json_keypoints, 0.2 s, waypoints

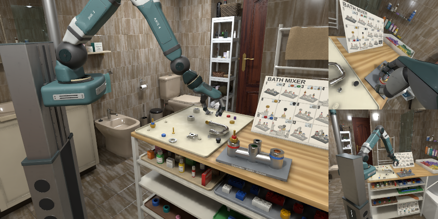R 610 -80 1056, 11 19 -98, 89 -45 2, 25, tips 16 28 124, 23 68 125, 6 68 125. Base. Camera 357 -924 1359, 6 95 -31, 100 -8 -4
{"arm": {"points": [596.4, -102.0, 1173.2, 590.0, -69.6, 1055.6, 629.9, -89.6, 1056.4], "thumb": [15.5, 28.0, 123.5], "index": [23.4, 67.8, 125.2], "middle": [6.2, 67.6, 125.0]}, "base": [0.0, 0.0, 0.000]}

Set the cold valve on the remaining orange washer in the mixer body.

{"arm": {"points": [563.8, -55.7, 1172.7, 550.0, -26.8, 1054.5, 595.8, -43.5, 1055.1], "thumb": [15.0, 24.8, 124.0], "index": [23.6, 68.9, 125.5], "middle": [6.1, 69.0, 125.4]}, "base": [-0.1, 0.0, 0.000]}
